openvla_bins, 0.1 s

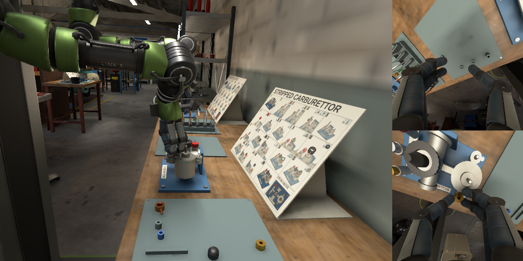R -68 52 625, 5 95 30, 54 23 -81, 11, tips 0 -14 146, 12 16 147, -12 13 147. L -60 -75 894, 8 88 46, -58 42 -70, 40, tips 0 29 146, 12 -28 146, -12 -28 146. Base. Camera 331, 6 -96 -28

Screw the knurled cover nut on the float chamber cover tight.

128 128 128 129 149 134 16 128 128 128 128 126 127 128 126 128 128 128 128 128 128 128 81 128 128 128 128 128 128 128 128 128 128 128 128
